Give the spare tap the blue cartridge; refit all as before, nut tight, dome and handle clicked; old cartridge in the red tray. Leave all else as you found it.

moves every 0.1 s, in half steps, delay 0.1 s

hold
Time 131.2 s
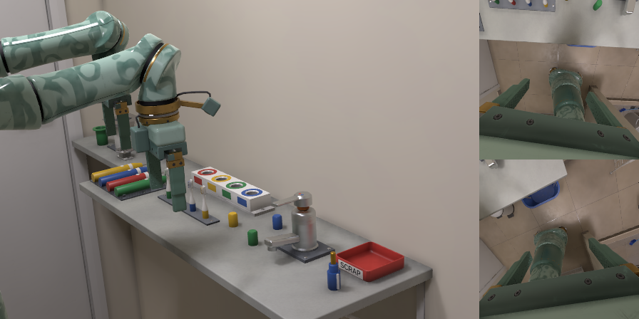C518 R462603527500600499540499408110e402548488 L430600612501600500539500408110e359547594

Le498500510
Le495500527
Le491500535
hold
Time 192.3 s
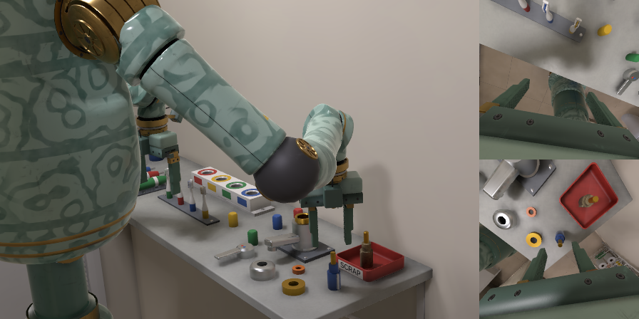C518 R531643560500600500600500503049e509581492 L445635635500600500568500427110e374577651

R500522500501500499493
R501544499501500499491
R500548500
R500542500
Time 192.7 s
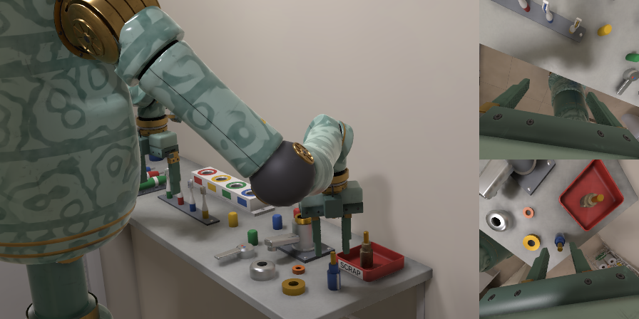C518 R532649560500600500600500503040e508582493 L445635635500600500568500427110e374577651

R500536500
R499530499
R499516499
R500504500
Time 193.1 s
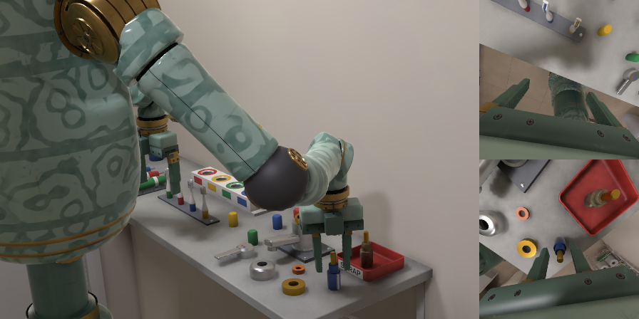C518 R531656560500600500600500503040e505584495 L445635635500600500568500427110e374577651

hold
hold
R500500500500500500460
R500496500
R499476499500502500500
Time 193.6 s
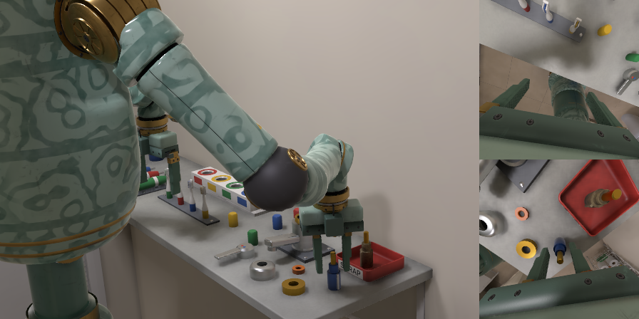C518 R532656560500600500600500503025e505585495 L445635635500600500568500427110e374577651

R499450499500504500500
R500426500500508500500e515484486
R500410503500518500500
R495410524500540503500
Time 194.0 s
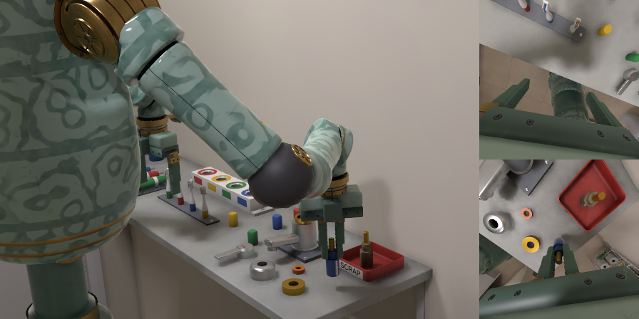C518 R531647560501600500600499500016e507582493 L445635635500600500568500427110e374577651

R488422549500560503500
R482452578499576501500 L500500500
R479478595500586500500
R477490602500590500500
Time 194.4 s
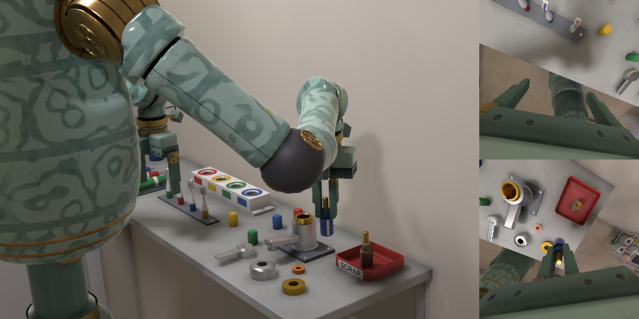C518 R529631569500600500592500460016e511579500 L445635635500600500568500427110e374577651

R476494601500588500500e480506600
R476494598503586500500e473504598
R479496592503582500500
R483502573501564499500
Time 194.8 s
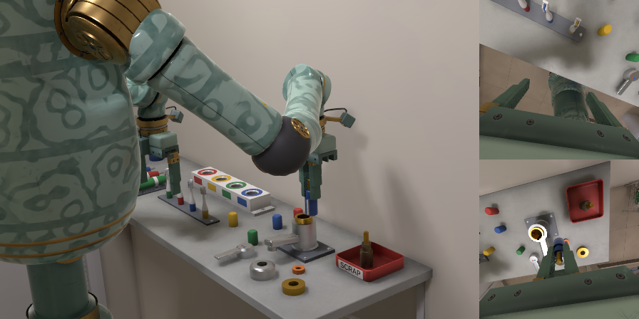C518 R525630591500600500548500413016e508580522 L445635635500600500568500427110e374577651

R488512549501544499500
R495522524501524499500
R498526507
R499516501
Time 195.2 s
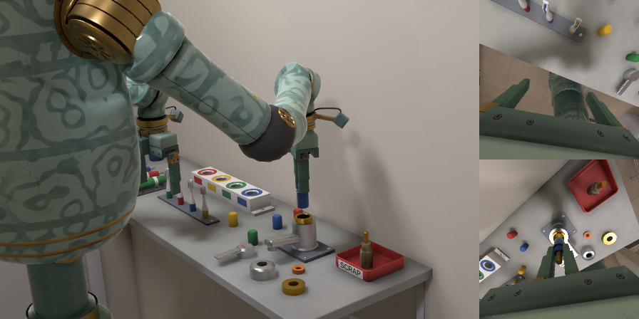C518 R522633603500600500515500401016e503579534 L445635635500600500568500427110e374577651

hold
hold
R500500497500502500500
hold
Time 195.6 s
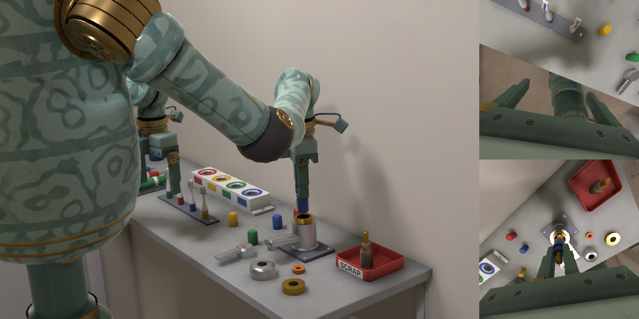C518 R522635603500600500515500401016e503579534 L445635635500600500568500427110e374577651

hold
hold
hold
R500502500
R500506500
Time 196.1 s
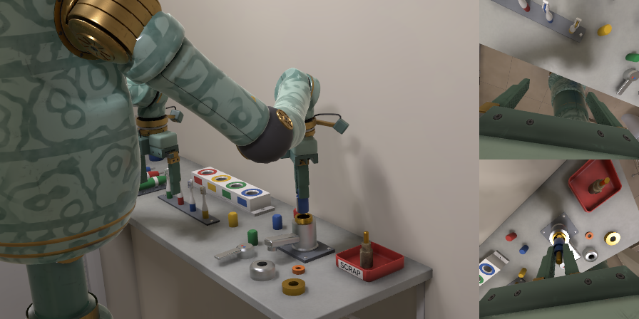C518 R522635603500600500514500401016e503579534 L445635635500600500568500427110e374577651

R499508499
R499510499
R500510500
R499510501
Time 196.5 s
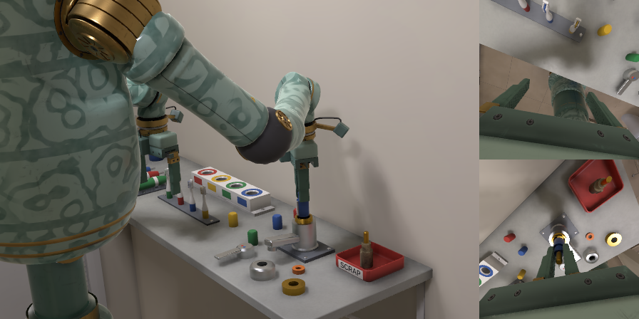C518 R522637603500600500514500401016e502580534 L445635635500600500568500427110e374577651

R499510499
R499512499
R499512499
R497514500
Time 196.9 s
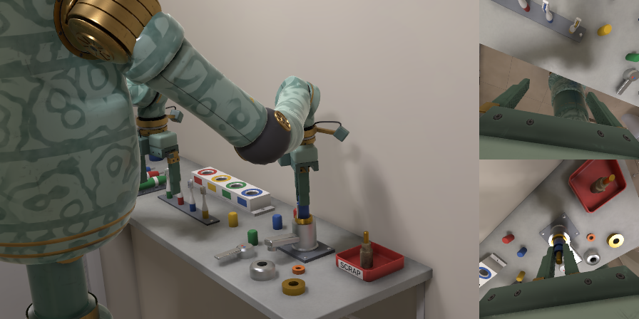C518 R522639603501600500514500401016e502580534 L445635635500600500568500427110e374577651

R497516500
R497516500
R497514500
R497514500
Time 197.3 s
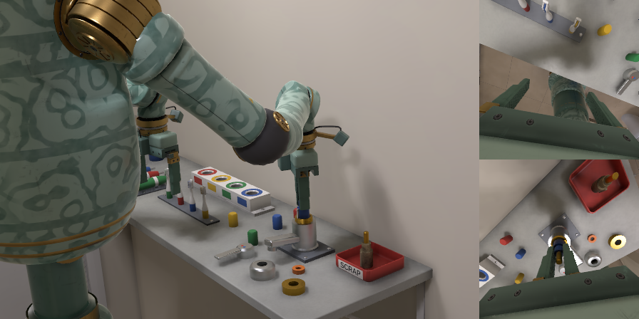C518 R522641603501600500514500401016e501580535 L445635635500600500568500427110e374577651

R497516500
R497516500
R497514500
R497514500
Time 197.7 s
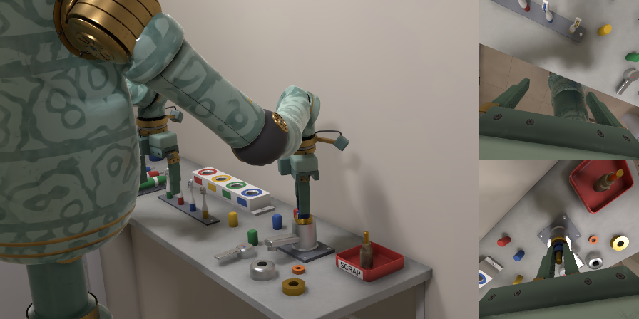C518 R522644603501600500514500401016e501581535 L445635635500600500568500427110e374577651

R497516500
R497516500
R497514500
R497518500
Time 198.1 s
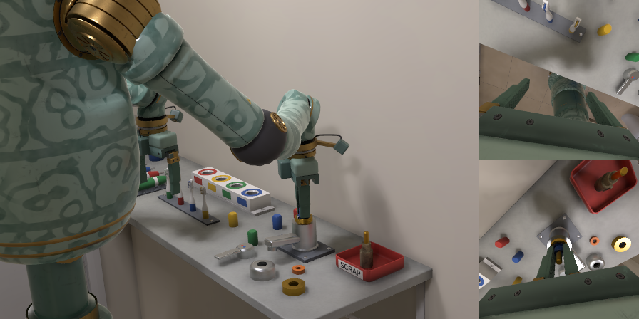C518 R522645603501600500514500401016e500581535 L444635635500600500568500427110e374577651

R497520500
R501500501
R499500501
hold
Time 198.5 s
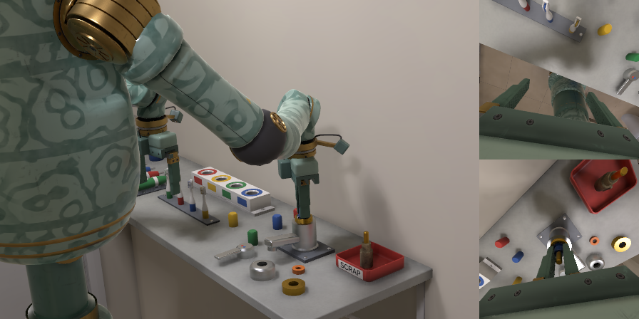C518 R522645603500600500514500401016e500581536 L445635635500600500568500427110e374577651

hold
hold
hold
R500500500500500500500
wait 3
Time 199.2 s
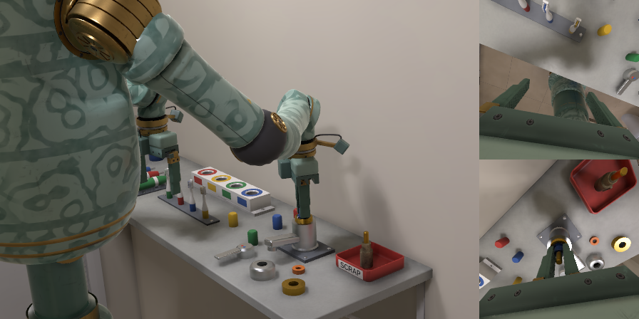C518 R522645603501600500514500401016e500581535 L445635635500600500568500427110e374577651

hold
hold
hold
hold
R500500500500500500520
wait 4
R499486499
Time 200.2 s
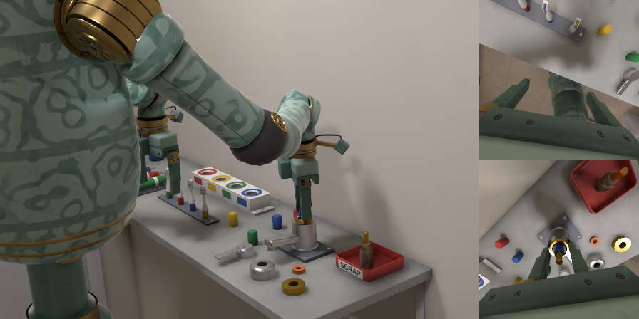C518 R522646603501600500514500401036e500581536 L445635635500600500568500427110e374577651

R499466499501500501500
R496450487501496501503
R493440471500492500507
R488454446500486500500
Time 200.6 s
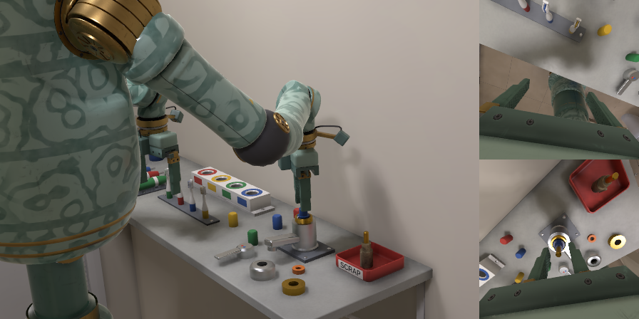C518 R522639602500600501515501401038e502581533 L445635635500600500568500427110e374577651

R485484421499478501506
R482504406499472501500
R480510401499472501505
R480514401499472501500
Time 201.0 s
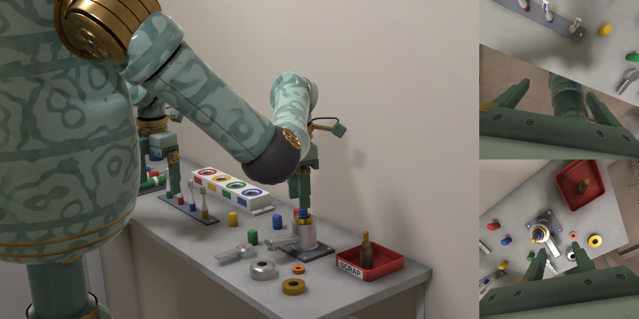C518 R519634588500600501530501404049e505584517 L445635635500600500568500427110e374577651

R479518403499472501503
R481532411497476500500
R483548426497480500500
R488564449499484501500
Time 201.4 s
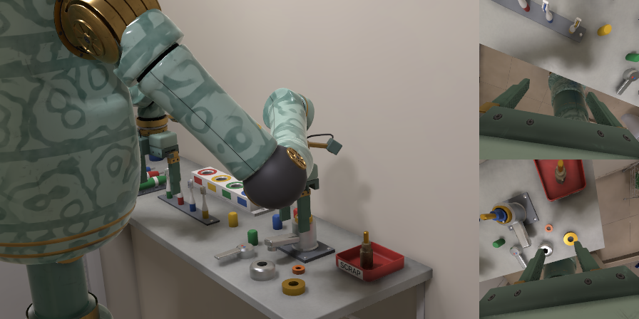C518 R515638568500600500548500412057e505585497 L445635635500600500568500427110e374577651

R493572471
R496566487500496500500
R499550496
R499528499
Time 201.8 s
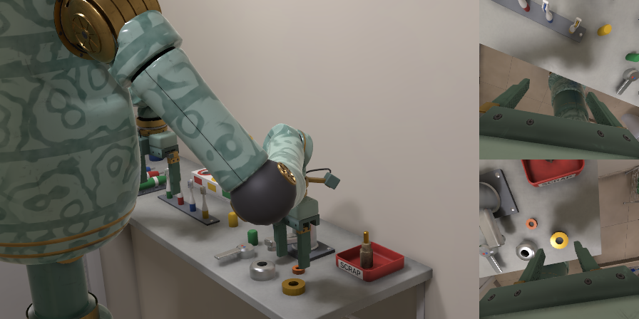C518 R513652560500600500555500416057e500588490 L445635635500600500568500427110e374577651

R499510499
hold
R500500500
hold
